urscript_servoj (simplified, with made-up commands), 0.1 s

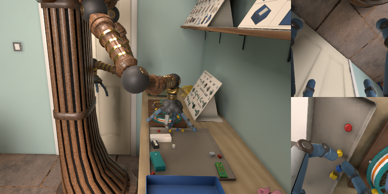R joints 60 57 -119 114 48 -82 1, 487 -182 33, 0 0 -100, 43 90 0, 18, tips 0 -19 163, 145 0 158, 0 19 163, -146 0 158. L joints 15 27 131 118 -20 -100 -63, -117 518 1, 0 0 -100, 0 -100 0, 195, tips 0 110 179, 110 0 179, 0 -110 179, -110 0 179. Torso joints 508. Base. Camera 337 -1375 611, 0 95 -31, 100 1 2
right: servoj([1.0459, 0.9954, -2.0762, 1.9898, 0.8358, -1.4234, 0.0240])
right: rq_move(232)
right: set_thumb([0.000, -0.019, 0.163])
right: set_index([0.145, 0.000, 0.158])
right: set_middle([0.000, 0.019, 0.163])
right: set_ring([-0.146, 0.000, 0.158])
left: servoj([0.2689, 0.4659, 2.2844, 2.0622, -0.3520, -1.7378, -1.1011])
left: rq_move(0)
left: set_thumb([0.000, 0.110, 0.179])
left: set_index([0.110, 0.000, 0.179])
left: set_middle([0.000, -0.110, 0.179])
left: set_ring([-0.110, 0.000, 0.179])
set_torso([0.508])
set_base([0.000, 0.000, 0.0000])

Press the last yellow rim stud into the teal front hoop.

right: servoj([1.0450, 0.9944, -2.0715, 1.9882, 0.8409, -1.4280, 0.0281])
right: rq_move(234)
right: set_thumb([0.000, -0.016, 0.163])
right: set_index([0.145, 0.000, 0.157])
right: set_middle([0.000, 0.016, 0.163])
set_base([0.000, 0.000, 0.0002])
